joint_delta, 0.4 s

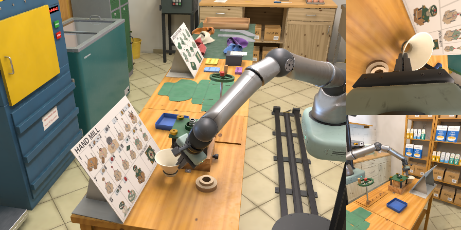R joints -43 61 6 60 -42 60 10, 606 429 97, 43 -28 -86, 73 -46 52, 2. Torso joints 576. Base. Camera 382 1473 851, 20 -87 -46, -98 -22 -2

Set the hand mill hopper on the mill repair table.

R500508499500499492503498
